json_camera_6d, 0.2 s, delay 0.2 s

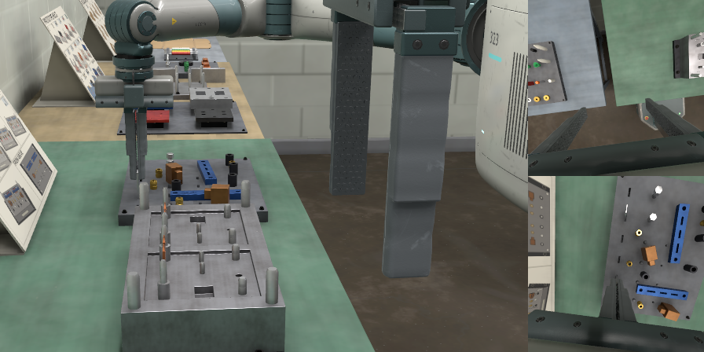R -221 -8 1338, -1 96 29, 99 -2 11, 2. L 67 21 472, -1 96 29, -12 -29 95, 128. Base. Camera 435, 1 -96 -29
{"right": {"position": [-0.221, -0.008, 1.338], "rotation": [-0.112, -0.288, 0.951, 0.994, -0.019, 0.112], "gripper": 0.002}, "left": {"position": [0.067, 0.021, 0.472], "rotation": [-0.992, 0.025, -0.120, -0.122, -0.292, 0.948], "gripper": 0.128}, "base": [0.000, 0.000, 0.000]}

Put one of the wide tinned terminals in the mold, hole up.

{"right": {"position": [-0.210, -0.076, 1.284], "rotation": [-0.112, -0.289, 0.951, 0.994, -0.020, 0.111], "gripper": 0.000}, "left": {"position": [0.068, 0.021, 0.472], "rotation": [-0.992, 0.025, -0.120, -0.122, -0.292, 0.949], "gripper": 0.128}, "base": [0.000, 0.000, 0.000]}
